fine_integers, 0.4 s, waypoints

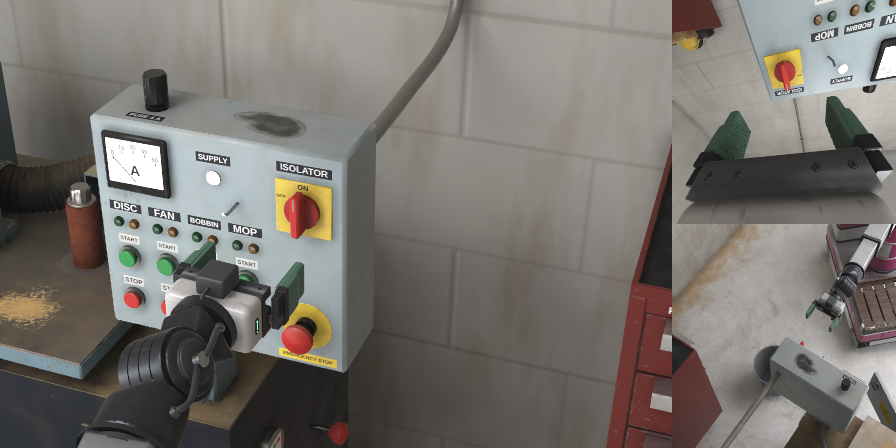R 713 -641 1098, 70 -72 0, 72 70 2, 94. Camera -248 -317 1751, 79 -35 -51, -40 -91 0
71346,-64053,109820,6388,14688,-6086,9400

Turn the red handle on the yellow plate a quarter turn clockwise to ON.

71383,-63908,109587,6367,14693,-6071,9400
